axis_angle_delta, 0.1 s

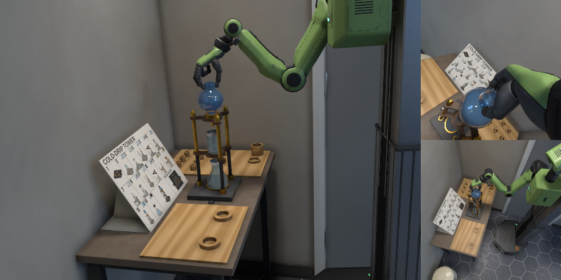R 550 -112 424, 0 0 -100, 99 17 0, 36, tips 15 20 124, 23 71 125, 6 71 125, -11 43 56. Base. Camera 390 1552 780, 10 -94 -32, -99 -8 -8

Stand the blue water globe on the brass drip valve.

position: 0.0 0.0 -0.1; rotation: -0.65 0.09 -0.75 0.1; gripper: 2.3; thumb: 0.1 -0.1 0.0; index: 0.0 0.1 0.0; middle: 0.0 0.0 0.0; ring: 0.0 0.0 0.0
